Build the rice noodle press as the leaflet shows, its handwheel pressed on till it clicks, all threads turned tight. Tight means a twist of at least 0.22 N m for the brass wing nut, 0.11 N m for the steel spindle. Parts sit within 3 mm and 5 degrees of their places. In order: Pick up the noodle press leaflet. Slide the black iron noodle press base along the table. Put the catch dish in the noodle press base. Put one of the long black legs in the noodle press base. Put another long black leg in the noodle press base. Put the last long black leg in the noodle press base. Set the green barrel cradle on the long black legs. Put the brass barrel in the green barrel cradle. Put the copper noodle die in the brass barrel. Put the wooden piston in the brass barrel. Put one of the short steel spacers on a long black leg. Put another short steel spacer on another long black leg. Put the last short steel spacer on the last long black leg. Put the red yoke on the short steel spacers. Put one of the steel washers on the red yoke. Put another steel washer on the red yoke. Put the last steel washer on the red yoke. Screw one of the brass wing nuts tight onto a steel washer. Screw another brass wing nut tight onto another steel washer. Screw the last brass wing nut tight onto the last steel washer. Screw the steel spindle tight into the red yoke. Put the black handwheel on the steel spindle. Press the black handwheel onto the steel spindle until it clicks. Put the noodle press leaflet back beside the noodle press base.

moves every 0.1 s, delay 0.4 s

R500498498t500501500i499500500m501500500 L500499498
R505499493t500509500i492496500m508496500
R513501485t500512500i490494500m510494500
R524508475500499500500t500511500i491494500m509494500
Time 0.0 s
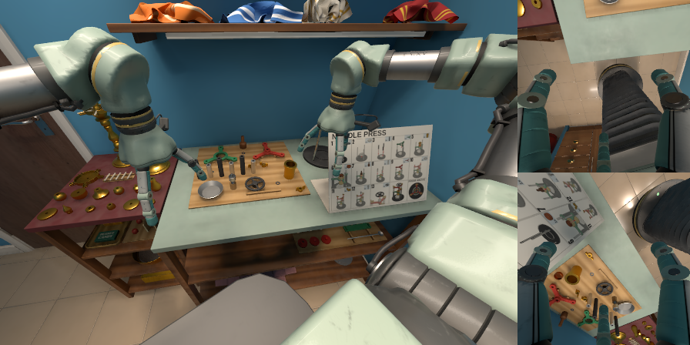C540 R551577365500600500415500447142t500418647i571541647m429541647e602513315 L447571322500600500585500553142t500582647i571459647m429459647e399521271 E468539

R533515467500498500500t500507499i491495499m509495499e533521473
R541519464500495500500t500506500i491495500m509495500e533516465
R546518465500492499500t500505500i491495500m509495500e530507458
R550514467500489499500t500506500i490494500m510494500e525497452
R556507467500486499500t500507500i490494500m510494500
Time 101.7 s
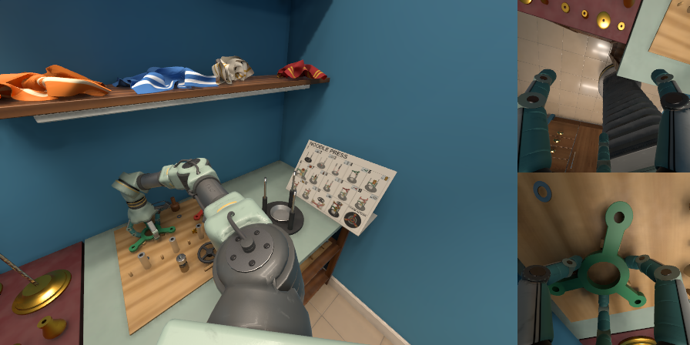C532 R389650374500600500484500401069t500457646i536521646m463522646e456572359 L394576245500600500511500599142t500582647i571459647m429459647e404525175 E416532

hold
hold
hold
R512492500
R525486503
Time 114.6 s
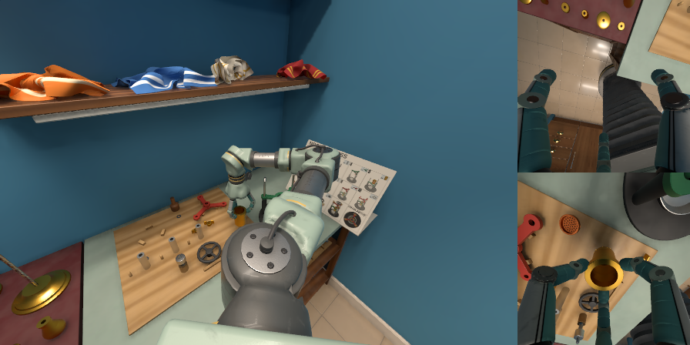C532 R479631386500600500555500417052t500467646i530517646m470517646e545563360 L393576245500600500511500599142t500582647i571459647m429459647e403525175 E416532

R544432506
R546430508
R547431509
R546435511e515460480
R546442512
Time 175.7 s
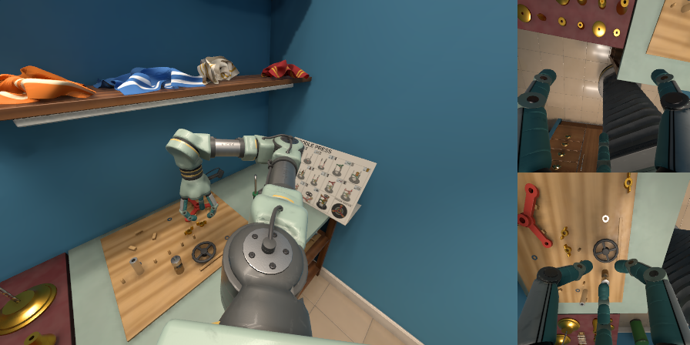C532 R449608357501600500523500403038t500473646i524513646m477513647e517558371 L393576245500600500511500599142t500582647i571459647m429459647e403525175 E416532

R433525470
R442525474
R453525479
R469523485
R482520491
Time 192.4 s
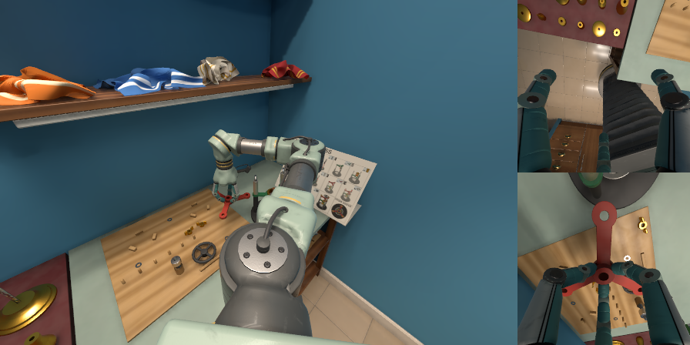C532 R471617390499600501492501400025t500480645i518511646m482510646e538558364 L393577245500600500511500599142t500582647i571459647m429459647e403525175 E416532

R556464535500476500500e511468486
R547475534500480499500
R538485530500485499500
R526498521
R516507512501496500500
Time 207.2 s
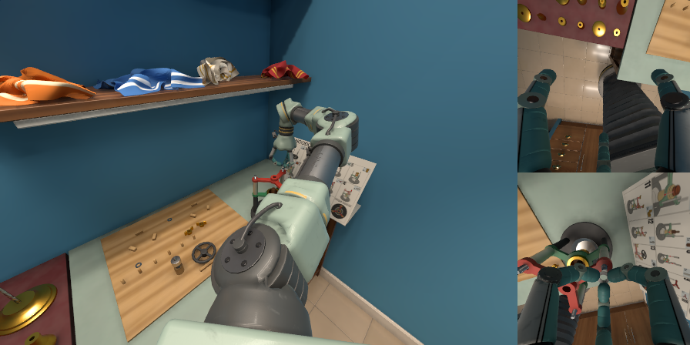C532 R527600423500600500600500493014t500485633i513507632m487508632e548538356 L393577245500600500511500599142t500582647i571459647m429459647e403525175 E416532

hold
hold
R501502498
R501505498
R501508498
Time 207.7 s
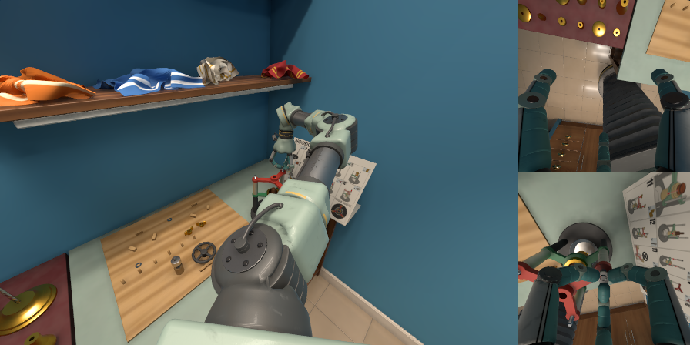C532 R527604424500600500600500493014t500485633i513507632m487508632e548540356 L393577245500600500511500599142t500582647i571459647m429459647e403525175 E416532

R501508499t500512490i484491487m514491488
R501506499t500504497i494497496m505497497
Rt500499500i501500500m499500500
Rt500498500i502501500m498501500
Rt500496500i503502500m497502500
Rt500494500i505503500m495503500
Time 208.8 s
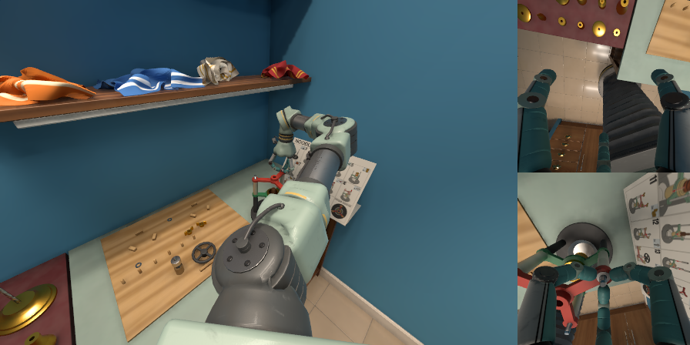C532 R527607424500600500600500493023t500480632i516509632m484510632e549542357 L393577245500600500511500599142t500582647i571459647m429459647e403525175 E416532

R490471494e496488499
R477473489e496489499
R458482482e495494501
R443490476e491497505
R430499472
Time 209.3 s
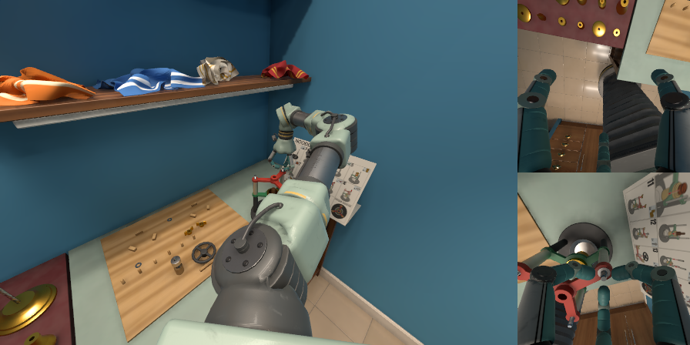C532 R526603424500600500600500493026t500478632i518510632m482511632e548540356 L393577245500600500511500599142t500582647i571459647m429459647e403525175 E416532

R424506471
R422512473
R421518475e464517522
R422523478e458524524
R422526480
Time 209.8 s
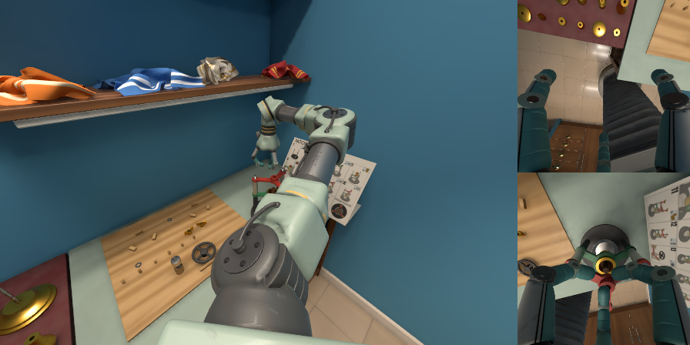C532 R506597416500600500600500493026t500478632i518510632m482511632e546536357 L393577245500600500511500599142t500582647i571459647m429459647e403525175 E416532

R423528482
R423530484
R423532486
R423533487
R424534487
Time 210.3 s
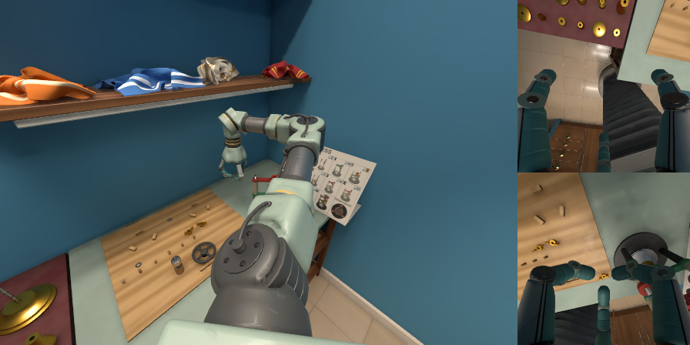C532 R472607406500600500600500493026t500478632i518510632m482511632e532543365 L393577245500600500511500599142t500582647i571459647m429459647e403525175 E416532

R425534488
R425535488
R426536489e423534489
R428537489
R432537490
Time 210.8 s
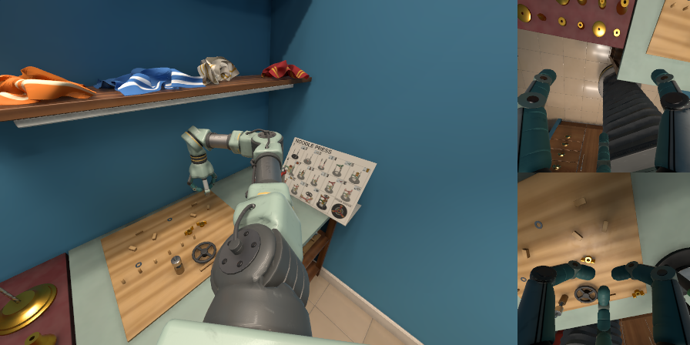C532 R439621401500600499600499493026t500478632i518510632m482511632e507556372 L393577245500600500511500599142t500582647i571459647m429459647e403525175 E416532

R441535491
R453533492
R469528495
R483523496
R494514498
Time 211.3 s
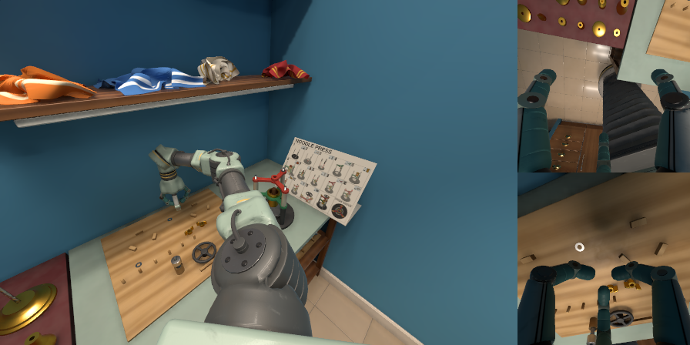C532 R411636397500600499600499493026t500478632i518510632m482511632e475570368 L393577245500600500511500599142t500582647i571459647m429459647e404525175 E416532

hold
hold
hold
hold
hold
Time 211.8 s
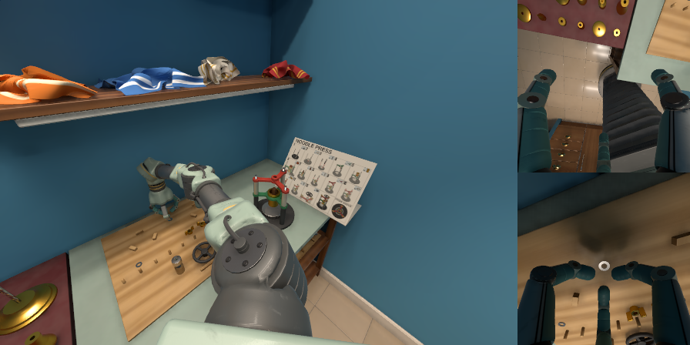C532 R397648396500600500600500493026t500478632i518510632m482511632e457577358 L394577245500600500511500599142t500582647i571459647m429459647e404525175 E416532

hold
R502497498
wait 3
R502506498
R503514498
R503520498
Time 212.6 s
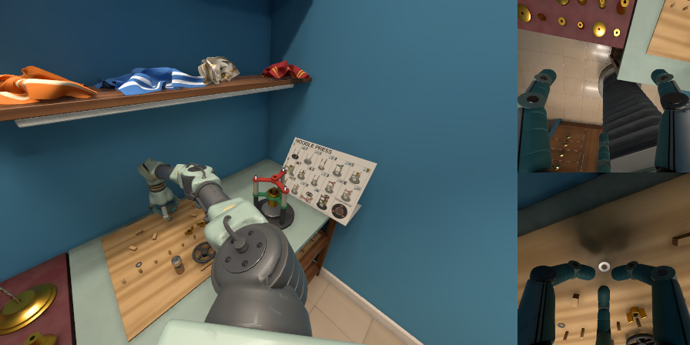C532 R397648396500600500600500493026t500478632i518510632m482511632e457577358 L394577245500600500511500599142t500582647i571459647m429459647e404525175 E416532

R502518498
R502514498
R502509498
R502504498
Rt500500501i501500501m499500501
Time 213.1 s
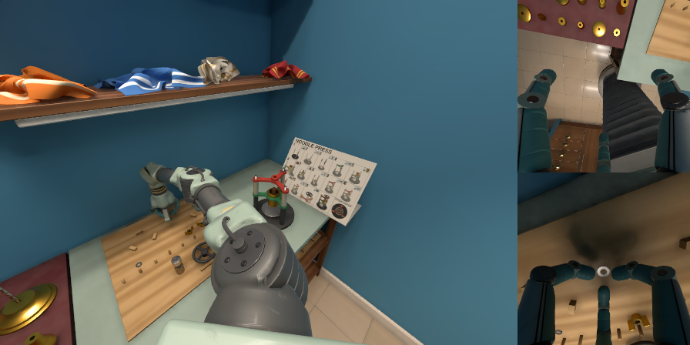C532 R398652396500600500600500493026t500478632i518510632m482511632e456579357 L394577245500600500511500599142t500582647i571459647m429459647e404525175 E416532

hold
Rt500504501i498498501m502498501
Rt500505501i497498501m503498501
Ri496498501m504498501
Rt500504501i496498501m504498501
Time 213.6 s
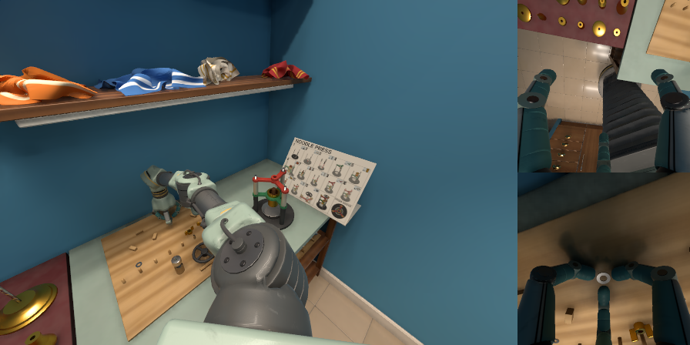C532 R397656397500600500600500493026t500478632i518510632m482510632e453581356 L394577245500600500511500599142t500582647i571459647m429459647e404525176 E416532

Ri496498500m504498500
Rt500503500i496498500m504498500
Rt500503498i495497497m505497497
Rt500511492i484491487m516491487
Rt500518485i476486476m524486476
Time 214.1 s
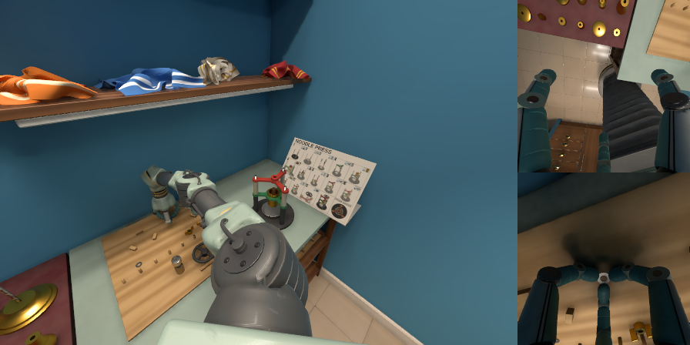C532 R397656397500600500600500493015t500485632i513508632m486508632e453581356 L394577245500600500511500599142t500582647i571459647m429459647e404525176 E416532

Rt500520484i474485474m526485474
hold
R502496497t500519485i475485475m525485475
R503490497t500518485i476486476m525486476
R502483497i476486477m524486477
R502477498t500516487i478488480m522488480
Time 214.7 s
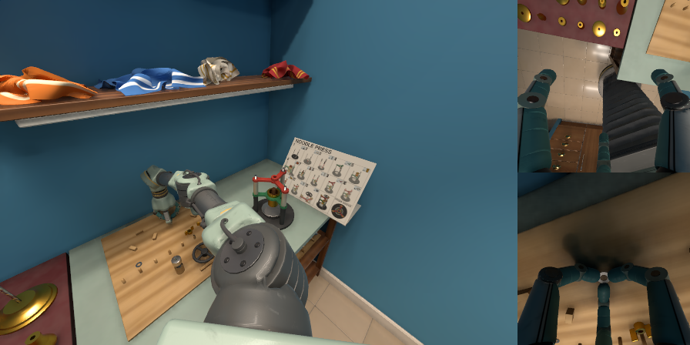C532 R397656397500600500600500493014t500486632i513508632m487508632e453581355 L394577245500600500511500599142t500582647i571459647m429459647e404525176 E416532

R502480498i479488481m521488481
hold
hold
hold
hold
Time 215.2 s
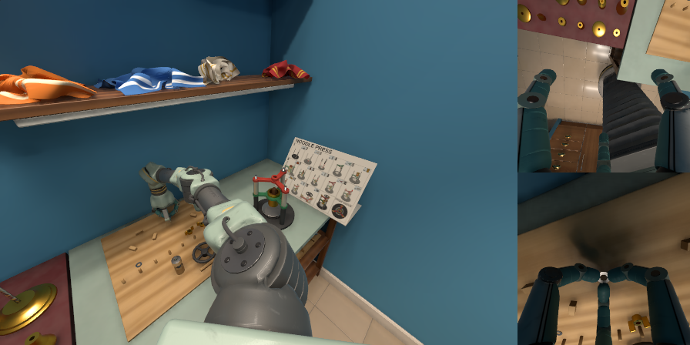C532 R398652396500600500600500493014t500485633i513507632m487507632e456579357 L394577245500600500511500599142t500582647i571459647m429459647e404525175 E416532

R512493497
R526486496
R545478497
R558472496
R568467495
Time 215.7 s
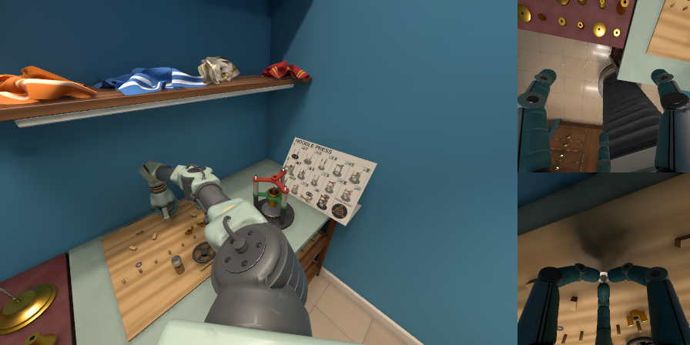C532 R398650396500600500600500493014t500485633i513507632m487507632e456578358 L394577245500600500511500599142t500582647i571459647m429459647e404525175 E416532

R573464494
R576463494
R576463494
R577463494
R576463494
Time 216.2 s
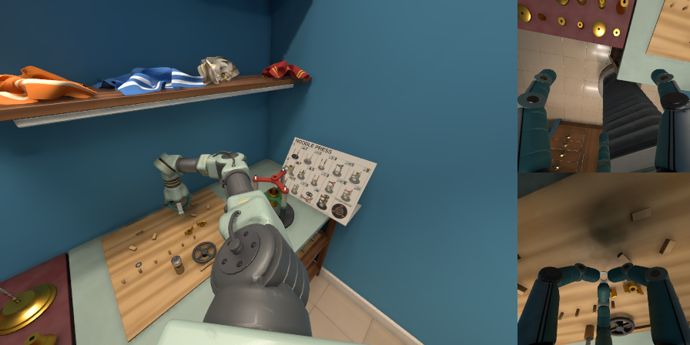C532 R418641395500600500600500493014t500485633i513507632m487507632e480571368 L394576245500600500511500599142t500582647i571459647m429459647e404525175 E416532

R577464495
R576464495
R577464495
R576464495e559463471
R576464495e557468467
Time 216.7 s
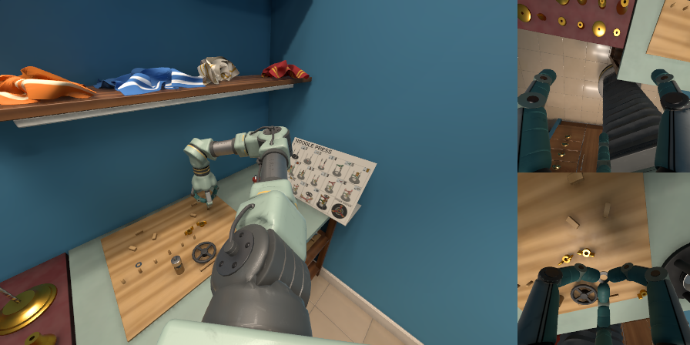C532 R449626393500600500600500493014t500485633i513507632m487507632e512552371 L393577245500600500511500599142t500582647i571459647m429459647e403525175 E416532

R576465495e555472463
R577466495e551474460
R577467495e547476458
R575470495e542479458
R571474494e535482460
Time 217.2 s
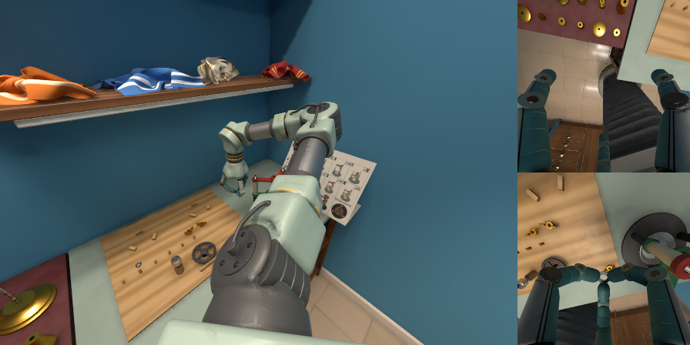C532 R481611391500600500600500493014t500485633i513507632m487507632e539534360 L393577245500600500511500599142t500582647i571459647m429459647e403525175 E416532

R562482495e528488466
R551489496
R536499498
R523506498
R511508499
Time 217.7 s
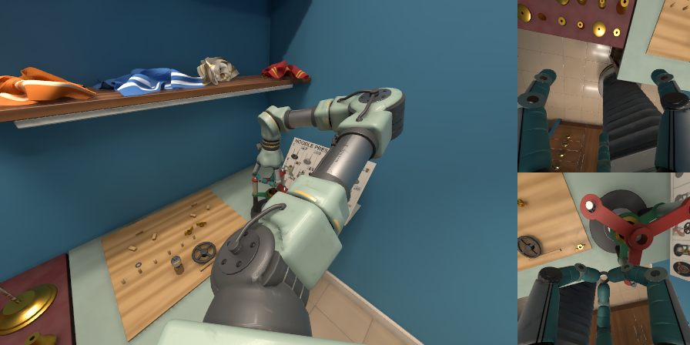C532 R509600390500600500600500493014t500485633i513507632m487507632e559524342 L393577245500600500511500599142t500582647i571459647m429459647e403525176 E416532

R505504499
hold
hold
hold
R501504499
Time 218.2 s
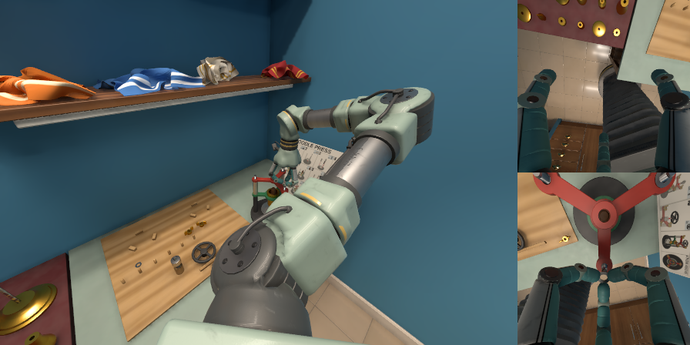C532 R524600389500600500600500493014t500485633i513507632m487507632e566523334 L393577245500600500511500599142t500582647i571459647m429459647e403525176 E416532

R500509499
R500511499
R500509500
hold
R501501499
hold
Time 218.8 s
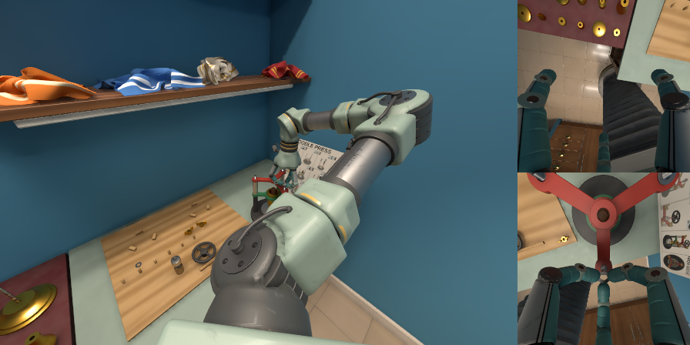C532 R524602389500600500600500493014t500485633i513507632m487507632e566524335 L393577245500600500511500599142t500582647i571459647m429459647e403525176 E416532

hold
R501502499
R501505499
R501508499
R501508499t500512490i483491487m517491487
R501506498t500504497i494497496m506497496
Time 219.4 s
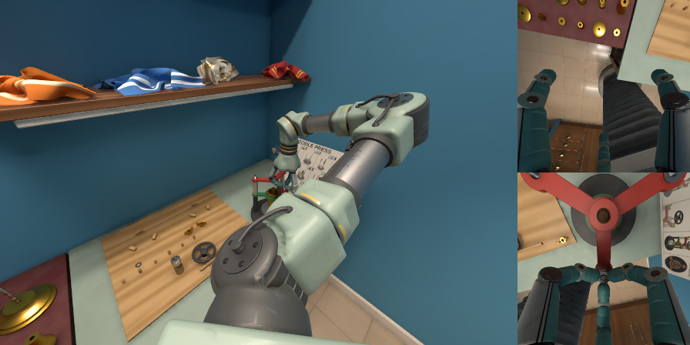C532 R524604389500600500600500493014t500485633i513507632m487507632e566525335 L393577245500600500511500599142t500582647i571459647m429459647e403525176 E416532

Rt500499500i501500500m499500500
Rt500498500i502501500m498501500
Rt500496500i503502500m497502500
Rt500495500i504503500m496503500
Rt500495500i504502500m496502500
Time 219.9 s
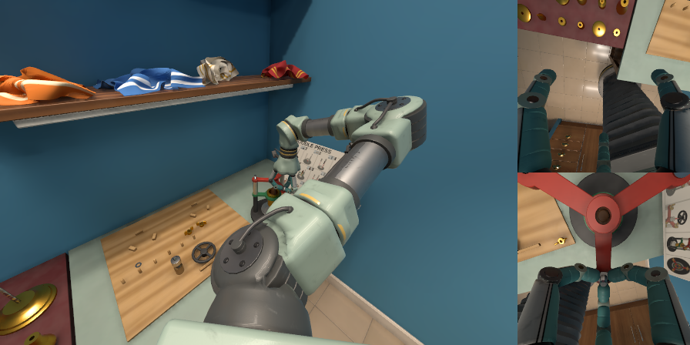C532 R525607389500600500600500493014t500485632i513507632m487507632e566527336 L393577245500600500511500599142t500582647i571459647m429459647e403525176 E416532

Ri503502500
hold
hold
R501497499
R501487499
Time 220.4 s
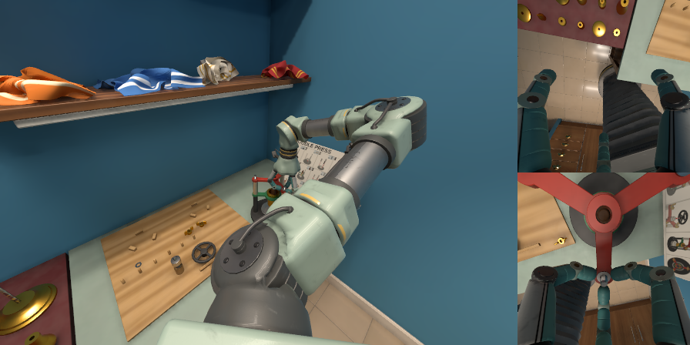C532 R525607389500600500600500493024t500479632i517510632m483510632e566527336 L393577245500600500511500599142t500582647i571459647m429459647e403525176 E416532

R499477499
R492473496e496488498
R483477492e494491502
R467487486500501500500e490496509
R452497482500502500500e484500518
R438507477500503500500e478506527
